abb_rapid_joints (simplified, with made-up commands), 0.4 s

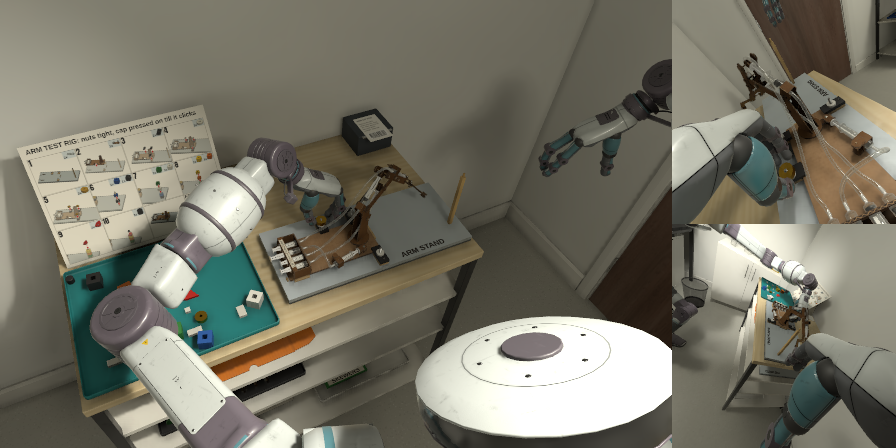R joints -22 127 52 65 149 -82 -83, 805 -449 222, 0 1 -100, 9 100 1, 119, tips 21 -14 152, 30 130 154, 6 130 155. L joints 110 44 -68 86 97 -68 -31, 836 156 61, -1 0 -100, -36 93 0, 29, tips 19 -32 153, 33 -82 155, 9 -82 154. Torso joints 291. Base. Camera -36 240 1015, 66 -9 -75, -10 -99 4
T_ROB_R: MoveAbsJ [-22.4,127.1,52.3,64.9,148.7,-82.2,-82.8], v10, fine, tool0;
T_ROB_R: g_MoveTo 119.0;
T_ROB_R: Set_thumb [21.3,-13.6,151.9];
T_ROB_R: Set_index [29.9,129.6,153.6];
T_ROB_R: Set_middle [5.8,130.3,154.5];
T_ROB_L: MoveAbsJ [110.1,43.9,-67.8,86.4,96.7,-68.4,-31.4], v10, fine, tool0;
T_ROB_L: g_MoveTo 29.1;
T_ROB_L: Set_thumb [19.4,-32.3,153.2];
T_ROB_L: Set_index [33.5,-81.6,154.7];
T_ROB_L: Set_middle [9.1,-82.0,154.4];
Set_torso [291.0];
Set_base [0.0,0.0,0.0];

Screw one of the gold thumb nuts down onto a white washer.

T_ROB_R: MoveAbsJ [-22.5,127.2,52.3,64.7,148.7,-82.3,-82.9], v10, fine, tool0;
T_ROB_R: Set_thumb [21.2,-13.5,151.9];
T_ROB_R: Set_index [30.0,129.5,153.6];
T_ROB_R: Set_middle [5.7,130.2,154.5];
T_ROB_L: MoveAbsJ [110.8,46.3,-70.3,92.2,87.8,-62.9,-12.9], v60, fine, tool0;
T_ROB_L: g_MoveTo 0.0;
T_ROB_L: Set_thumb [23.2,-56.4,146.3];
T_ROB_L: Set_index [32.4,-70.1,151.5];
T_ROB_L: Set_middle [8.1,-71.5,150.2];
Set_base [-0.1,0.0,0.0];
